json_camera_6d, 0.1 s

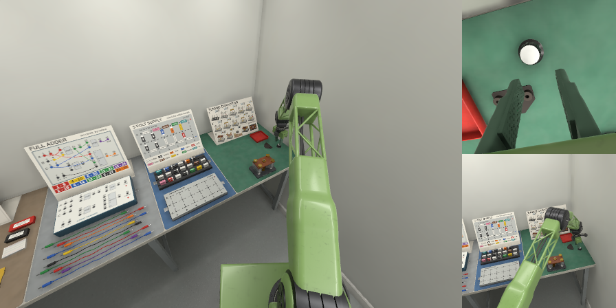R 372 -87 1346, 8 69 72, 53 58 -62, 40. Base. Head -1 44. Camera 919, 0 -72 -69
{"arm": {"position": [0.372, -0.087, 1.346], "rotation": [0.845, -0.431, 0.316, 0.528, 0.584, -0.616], "gripper": 0.040}, "base": [0.000, 0.000, 0.000], "head": [-0.020, 0.760]}

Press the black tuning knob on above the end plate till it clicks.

{"arm": {"position": [0.387, -0.089, 1.366], "rotation": [0.831, -0.451, 0.326, 0.550, 0.578, -0.603], "gripper": 0.040}, "base": [0.000, 0.000, 0.000], "head": [-0.023, 0.760]}
